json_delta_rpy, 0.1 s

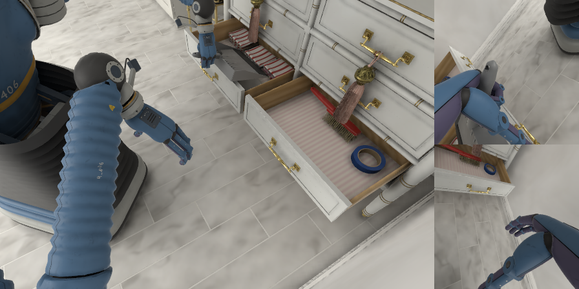R 536 4 585, -19 9 -98, 98 -9 -20, 116, tips 15 -27 139, 23 111 142, 6 111 142, -11 112 137. L 478 518 423, -18 14 -97, -51 83 21, 45, tips 11 29 137, 19 -33 67, 5 -30 68, -3 -14 71. Camera 790 -312 1108, -18 55 -82, 96 26 -3

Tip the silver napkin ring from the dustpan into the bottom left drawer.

{"right": {"position": {"x": 0.1, "y": -0.1, "z": 0.0}}, "left": {"position": {"x": 3.1, "y": 3.9, "z": 2.0}, "rotation": {"roll": -2.2, "pitch": 2.3, "yaw": 0.1}, "grip": 0.42}}
